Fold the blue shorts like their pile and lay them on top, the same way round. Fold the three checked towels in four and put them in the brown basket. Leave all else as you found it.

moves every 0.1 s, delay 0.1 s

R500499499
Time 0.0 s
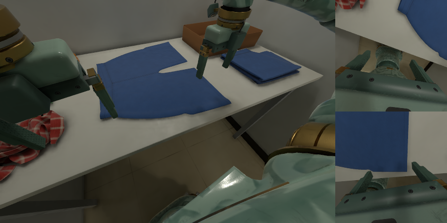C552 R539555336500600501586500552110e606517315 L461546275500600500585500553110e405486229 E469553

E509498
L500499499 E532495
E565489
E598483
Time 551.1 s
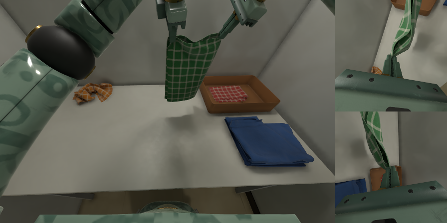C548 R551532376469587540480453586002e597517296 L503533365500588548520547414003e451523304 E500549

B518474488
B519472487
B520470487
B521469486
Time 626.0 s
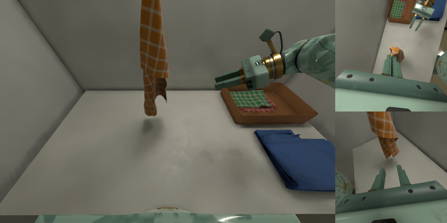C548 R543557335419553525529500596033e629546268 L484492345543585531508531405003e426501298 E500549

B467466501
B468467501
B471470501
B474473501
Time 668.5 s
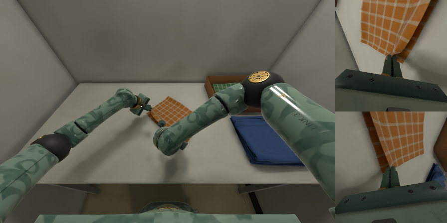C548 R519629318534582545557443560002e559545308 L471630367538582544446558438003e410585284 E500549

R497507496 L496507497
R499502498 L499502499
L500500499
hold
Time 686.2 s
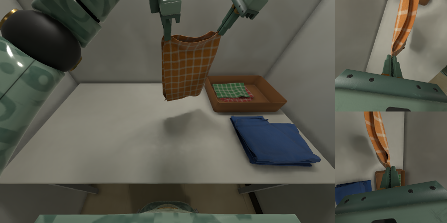C548 R548529373472590534479460589003e594506294 L498531362499591541521541411002e448518304 E500549

hold
hold
hold
B501499499
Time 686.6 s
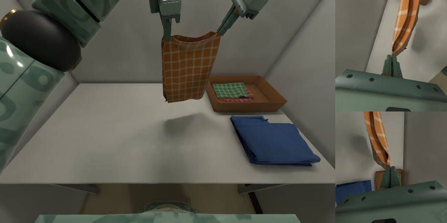C548 R548529373472590534479460589003e594506294 L498531362499591541521541411002e448518304 E500549

B503496498
L500499499 B505493496
B508489495
B510485493
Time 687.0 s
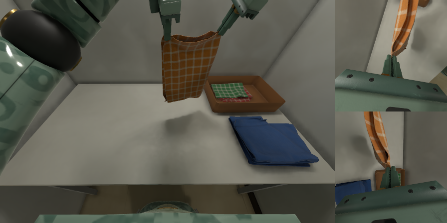C548 R548529373472590534479460589003e593506294 L498531361499591541521541411002e447518303 E500549

B513482491
B515480489
B516477488
B518475487
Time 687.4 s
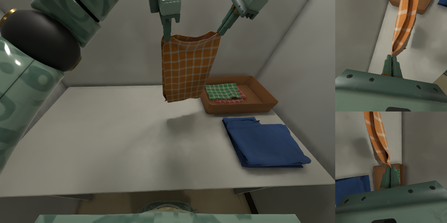C548 R548529373472590534479460589003e592506294 L498531361499591541521541411002e446518303 E500549

B520472486
B521471485
B521469485
B522468484
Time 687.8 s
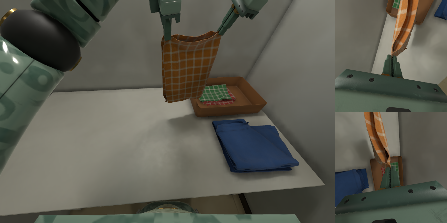C548 R548529373472590534479460589003e592506294 L498531361499591541521541411002e445518302 E500549

B523468484
B523468484
B522468484
B521469484
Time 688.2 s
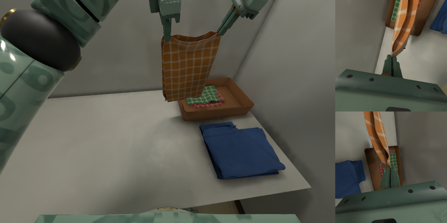C548 R548529373472590534479460589003e591506294 L498531361499591541521541411002e445518302 E500549

B521470485
B520472486
B518474487
B517476487
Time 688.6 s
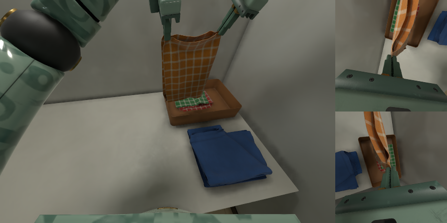C548 R548529373472590534479460589003e592506294 L498531361499591541521541411002e445518302 E500549

B515478489
B514481490
B511485492
B509488494
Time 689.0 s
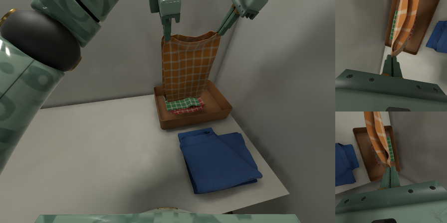C548 R548529373472590534479460589003e592506294 L498531361499591541521541411002e446518303 E500549

B506491496
B504495497
hold
hold
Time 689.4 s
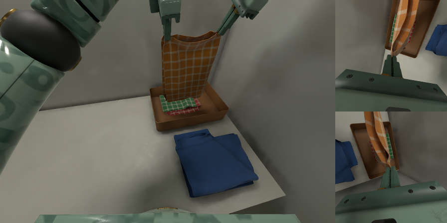C548 R548529373472590534479460589003e593506294 L498531361499591541521541411002e447518303 E500549

hold
hold
hold
hold
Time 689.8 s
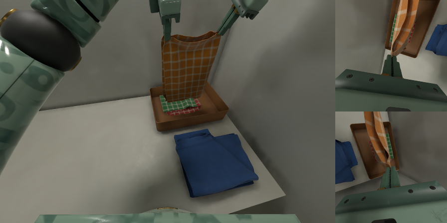C548 R548529373472590534479460589003e594506294 L498531361499591541521541411002e447518304 E500549

hold
hold
hold
hold
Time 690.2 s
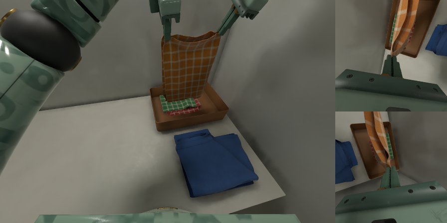C548 R548529373472590534479460589003e594506294 L498531361499591541521541411002e448518304 E500549

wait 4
R500504495499500500500 L500504495499500500500
R500509490497500499500 L499509491497500499500
R501511489496500498500 L499512489496500499500
R501512489496501499500 L499513489496501499500
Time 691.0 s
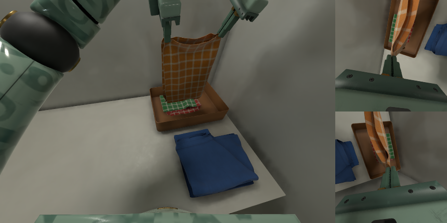C548 R548531371473591532479461590003e595507294 L498533360499592540521539410002e446518304 E500549

R501513490497501499500 L500514490496501499500
R501513491496500498500 L500514491495500499500
R501514493496500498500 L500515493495500499500
R500515494496501499500 L500516494495500499500
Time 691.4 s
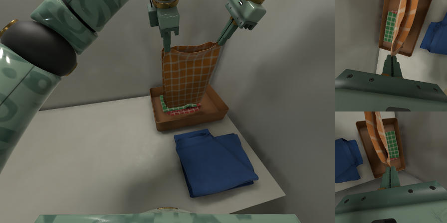C548 R549536368475593528478467592003e597508293 L498539356501594534521533408002e442521305 E500549

R500517496496500499500 L500518496496500499500
R501517497497500499500 L500519497
R500519498498500499500 L500521498498500500500
R500520498498500500500 L500521499498500500500
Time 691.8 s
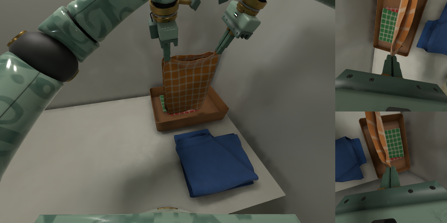C548 R549544366477595523478472594003e598511294 L498547354502596529522528407002e441526306 E500549

R499520501500500500500 L500521501500500500500e498520502
R499519505503500501500 L499519505503500500500
R496515513506500501500 L496515514506500501500
R495510522508500502500e497508504 L495510522508500502500
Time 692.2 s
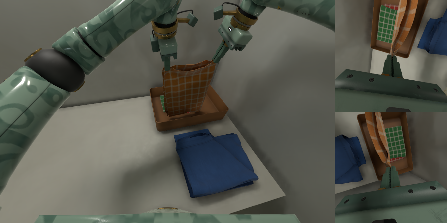C548 R549553367477594523478472593003e600515295 L498556355502595530522528407002e440533307 E500549

R494507526510500502500 L495508525509500502500
R494506527510500502500 L494507525510500502500
R494506525510500502500 L495506524511500502500
R494507524510500502500 L495506523511501502500
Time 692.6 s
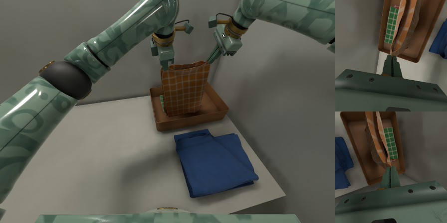C548 R546556377474590535479460589003e598519297 L496560365499591541521540411002e441539307 E500549

R495508524510500502500 L496507522510501502500
R494508523510500503500 L496508521509500502500
R495508522509500502500 L496509520509500502500
R495508521509500502500 L496509519509500501500
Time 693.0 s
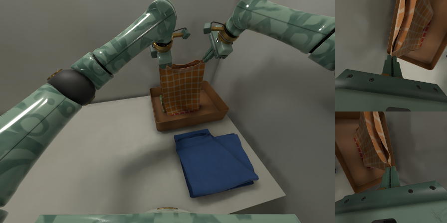C548 R544560388471584547481447583003e595524300 L494564375497585553519553417002e441544307 E500549

R495508519508500502500 L496509518508500501500
R495509518507500502500 L496508516507500501500
R496508517507501502500 L497507515506500501500
R497507516507501501500e493505504 L497508514506500501500
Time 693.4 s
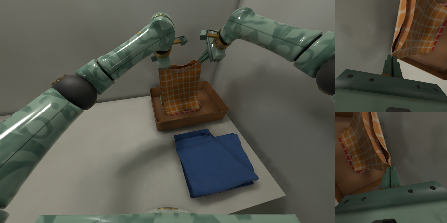C548 R542564396469577555482438576003e592529302 L492568383495578562518562424002e441547306 E500549

R497507514506500501500 L497508513506500501500
R497507513505500501500 L497508513505500501500
R497508512504500501500 L497507512505500501500
R497508512504500501500 L498507511505500501500
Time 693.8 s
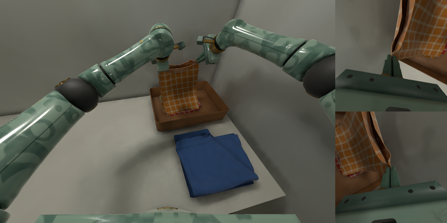C548 R540568403468572562483432571003e589533304 L490572389493573568516568429002e441549306 E500549

R497507511505500501500 L497507510504500501500
R497507510504500501500 L498507509504500501500
L499504505
R500501501501500500500
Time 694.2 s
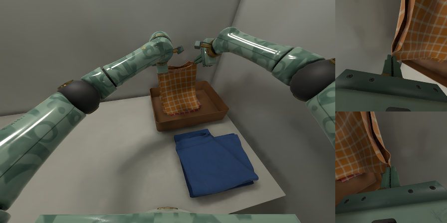C548 R539571408467568566484428567003e585536305 L489575394492569572515573433002e442551306 E500549

R500499499
hold
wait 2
R499499500
R499498500
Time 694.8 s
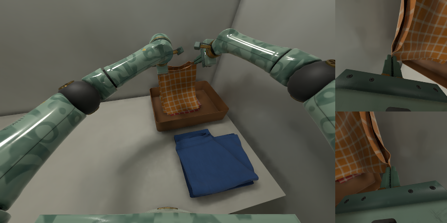C548 R539572408467567566484427567003e585537305 L489575394492568573515573433002e442551306 E500549

hold
hold
hold
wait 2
R500504498501501500500 L500504499501500500500
